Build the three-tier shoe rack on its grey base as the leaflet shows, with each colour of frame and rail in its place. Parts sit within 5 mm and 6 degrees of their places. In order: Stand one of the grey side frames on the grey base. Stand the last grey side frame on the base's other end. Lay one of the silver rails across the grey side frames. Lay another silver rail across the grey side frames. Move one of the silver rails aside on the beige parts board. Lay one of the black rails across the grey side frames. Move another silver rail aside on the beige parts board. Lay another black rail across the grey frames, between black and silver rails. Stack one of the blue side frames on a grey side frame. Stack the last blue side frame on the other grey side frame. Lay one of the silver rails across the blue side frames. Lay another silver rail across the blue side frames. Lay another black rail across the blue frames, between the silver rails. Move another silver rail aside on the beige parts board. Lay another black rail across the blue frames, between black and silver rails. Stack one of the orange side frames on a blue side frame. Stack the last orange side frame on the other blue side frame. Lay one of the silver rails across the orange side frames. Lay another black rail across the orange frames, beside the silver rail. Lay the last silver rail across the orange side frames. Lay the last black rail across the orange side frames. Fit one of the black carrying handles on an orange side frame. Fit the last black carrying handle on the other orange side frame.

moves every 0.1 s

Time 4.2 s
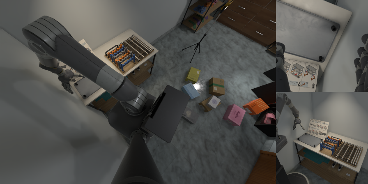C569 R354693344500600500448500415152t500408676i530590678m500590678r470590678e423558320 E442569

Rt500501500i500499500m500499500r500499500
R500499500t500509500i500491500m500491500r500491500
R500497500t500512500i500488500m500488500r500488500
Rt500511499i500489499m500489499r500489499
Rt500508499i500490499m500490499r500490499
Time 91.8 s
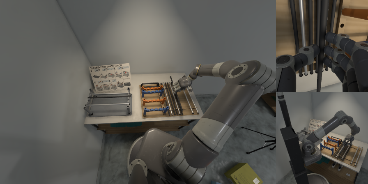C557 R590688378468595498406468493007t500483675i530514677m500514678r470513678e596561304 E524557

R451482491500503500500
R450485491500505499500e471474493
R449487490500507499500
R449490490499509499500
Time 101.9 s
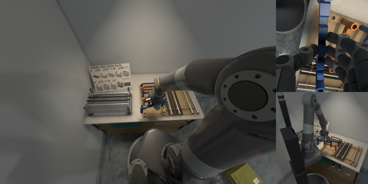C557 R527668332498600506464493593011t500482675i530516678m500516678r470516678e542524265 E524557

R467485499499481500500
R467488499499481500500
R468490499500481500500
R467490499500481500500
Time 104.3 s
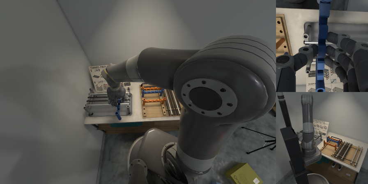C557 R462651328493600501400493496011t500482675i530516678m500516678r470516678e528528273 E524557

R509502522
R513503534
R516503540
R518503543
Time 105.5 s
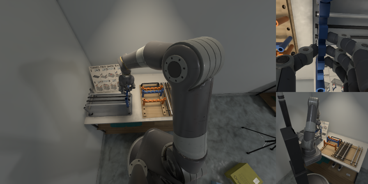C557 R474660360493600500400493496011t500482675i530516678m500516678r470516678e528537293 E524557

R500512499
R500507499
hold
hold
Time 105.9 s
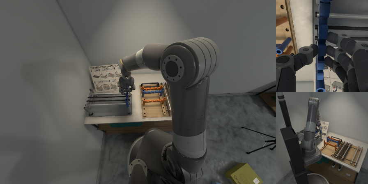C557 R474664360493600500400493496011t500482675i530516678m500516678r470516678e527538294 E524557

R501501500t500510496i500494498m500494498r500494498
Rt500503499i500498499m500498499r500498499
Rt500499500i500501500m500501500r500501500
Rt500498500i500502500m500502500r500502500
Rt500497500i500503500m500503500r500503500
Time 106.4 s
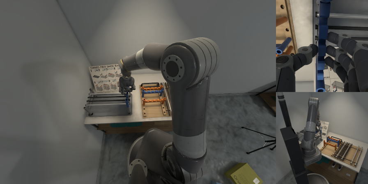C557 R474664360493600500400493496015t500480676i530518678m500518678r470518678e527538294 E524557

Rt500497500i500503500m500503500r500503500
R500500500
Ri500502500m500502500r500502500
R500497500t500499500
R500488500t500499500m500501500r500501500
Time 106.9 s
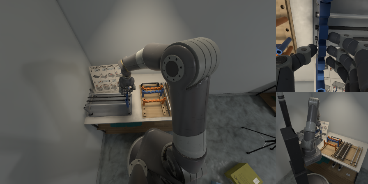C557 R474664360493600500400493496020t500478676i530521678m500521678r470521678e527538294 E524557

R500477500
R501468500500502500500
R503463501499506500500
R508464502499512500500
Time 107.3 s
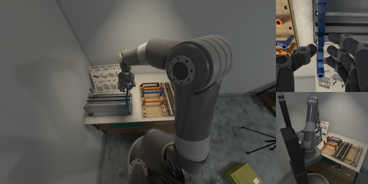C557 R475653360492600501400492498021t500477676i530521678m500521678r470521678e530534289 E524557

R513469504500516499500
R518480506500518499500
R520491507499519500500
R523501508499519500500
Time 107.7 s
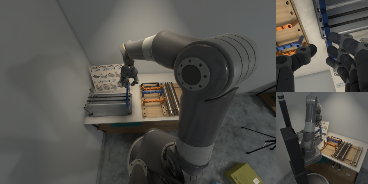C557 R482641363493600502404493526021t500477676i530521678m500521678r470521678e532531284 E524557

R524507508500518500500
R525511508500518500500e500500500
R526515509500518500500
R527519509500518500500
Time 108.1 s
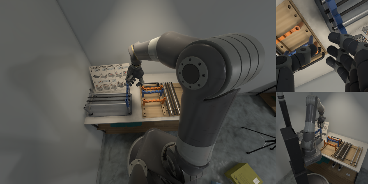C557 R493646366494600504415493552021t500477676i530521678m500521678r470521678e533531284 E524557

R529522509500519499500
R529523509500519499500
R529524510500518500500
R529524510500518500500
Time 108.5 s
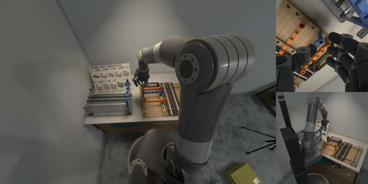C557 R506656371496600505433494574021t500477676i530521678m500521678r470521678e534533288 E524557

R529524510500518500500
R528524509501518500500
R528524509501518500500
R530523509500519500500
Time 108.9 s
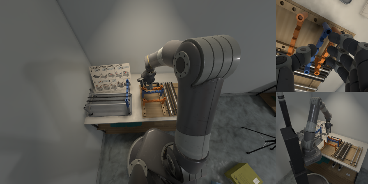C557 R518667375497600506457493590021t500477676i530521678m500521678r470521678e535537295 E524557

R529523510500518500500
R529523510500518500500
R527522509500517499500
R523517507501514499500
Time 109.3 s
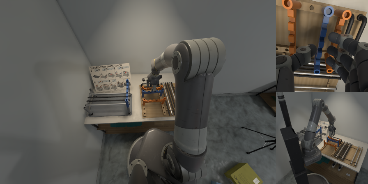C557 R530676379498600505480494598021t500477676i530521678m500521678r470521678e536542302 E524557

R517512506501510500500
R509506502
hold
hold
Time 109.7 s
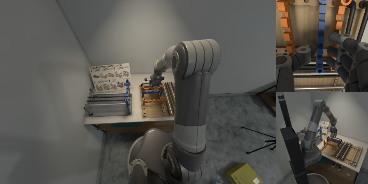C557 R536681381499600506492494600021t500477676i530521678m500521678r470521678e537544305 E524557

R499499500
hold
hold
R500510500
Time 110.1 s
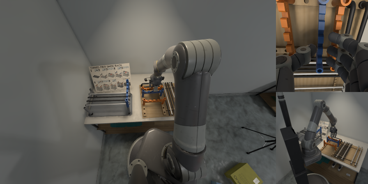C557 R535681381499600506492494599021t500477676i530521678m500521678r470521678e537544305 E524557

R500520501
R501526501500501500500
R501526500
R500523499
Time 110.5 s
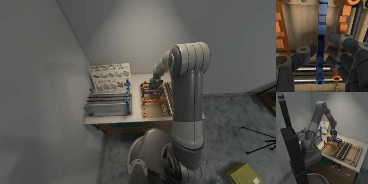C557 R536692381499600506493494600021t500477676i530521678m500521678r470521678e536549310 E524557

R500518500t500504500i500496500m500496500r500496500
R500512500m500495500r500495500
R500505500t500504500i500496500r500495500
Rt500504500i500495500m500495500r500495500
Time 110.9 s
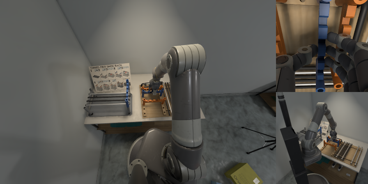C557 R535696381499600506493494600014t500480676i530518678m500517678r470517678e536552313 E524557

Rt500499500m500495500r500498500
Ri500495500m500500499r500500499
Rt500505498i500499499m500498499r500497499
R500499499t500512496i500497498m500496498r500495498
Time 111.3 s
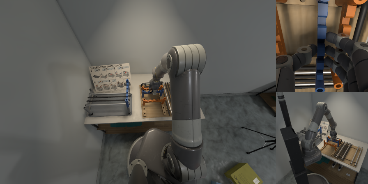C557 R535696381499600506493494600014t500478676i530515678m500516678r470516678e536552313 E524557

R500490500t500517494i500496498m500493498r500492498
R500479500t500515494i500494497
R501469500m500492497r500492497
R501463500
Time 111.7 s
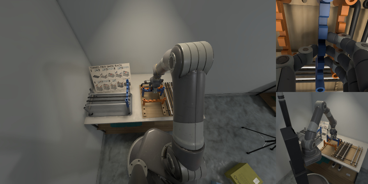C557 R536686381499600507493493600011t500481675i530516678m500516678r470515678e536547309 E524557

R500456500499499500500t500513495i500493498
R500452500499497500500
R500450500500495500500
R500449500500492500500
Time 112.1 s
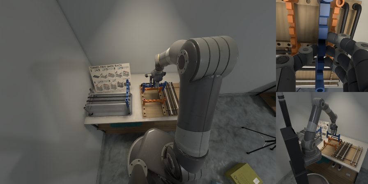C557 R536665381499600507487493599011t500481675i530516678m500515678r470515678e538539298 E524557

R500449502499489500500
R500449504499486500500e502489483
R500450505499484500500
R499450505499483499500
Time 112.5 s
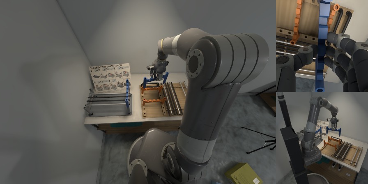C557 R536643383498600506466493594011t500481675i530516678m500515678r470515678e540533289 E524557

R500451506500483500500
R500454506500484500500
R500463504499487500500
R500474503499491500500
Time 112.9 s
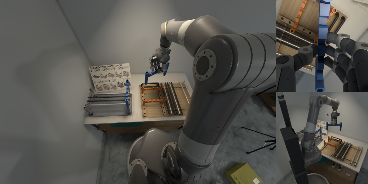C557 R535626384497600506448493585011t500481675i530516678m500515678r470515678e542531285 E524557

R500487502500495500500
hold
hold
hold
R501500500 B500500503
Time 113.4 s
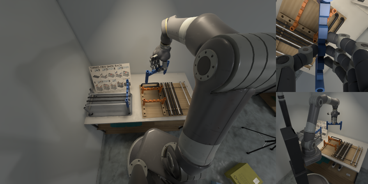C557 R535623385496600505444493583011t500481675i530516678m500515678r470515678e542531285 E524557

B500500509
B500500519
B500500528
R499499500 B500500537
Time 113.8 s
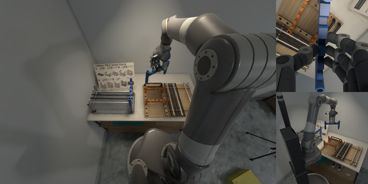C557 R536623385496600505444493583011t500481675i530516678m500515678r470515678e542531285 E524557

R499499500 B500500545
B500500553
R499500500 B500500560
R499500500 B500500566
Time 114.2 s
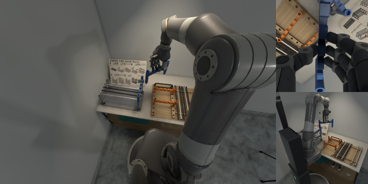C557 R535623385496600505444493583011t500481675i530516678m500515678r470515678e544531285 E524557

B500500571
R499499499 B500500575
B500500578
B500500580
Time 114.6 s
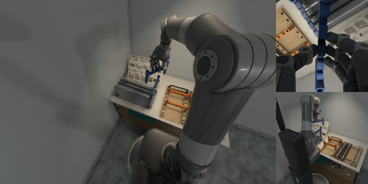C557 R535623385496600505444493583011t500481675i530516678m500515678r470515678e544531285 E524557

B500500580
B500500579
B500500577
B500500574
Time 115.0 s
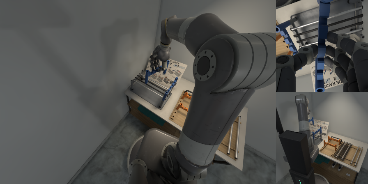C557 R535623385496600505444494583011t500481675i530516678m500515678r470515678e544531285 E524557

B500500570
B500500565
B500500559
R501500500 B500500552
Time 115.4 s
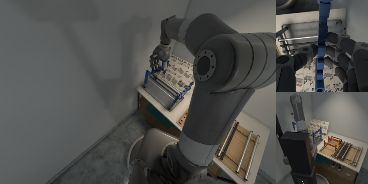C557 R535623385497600505444494583011t500481675i530516678m500515678r470515678e543531285 E524557

B500500544
B500500536
B500500527
R502499500 B500500517
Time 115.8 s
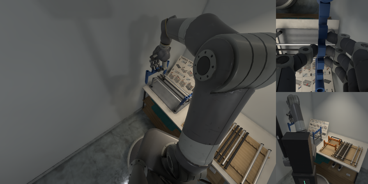C557 R535623385497600505444494583011t500481675i530516678m500515678r470515678e543531285 E524557

R503499500 B500500508
hold
hold
hold
E495500
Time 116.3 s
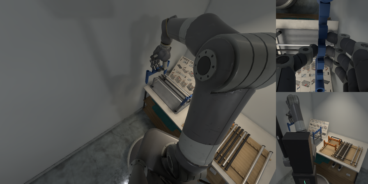C557 R536622385496600506444493583011t500481675i530516678m500515678r470515678e542531285 E524557

E477498
E447495
E413491
E385488
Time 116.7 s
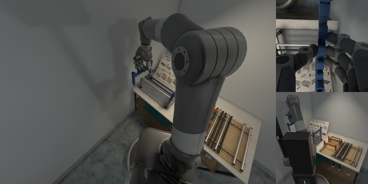C555 R497623389495600504425493566011t500481675i530516678m500515678r470515678e528531294 E510555

E367486
E363485
E371486
E393489
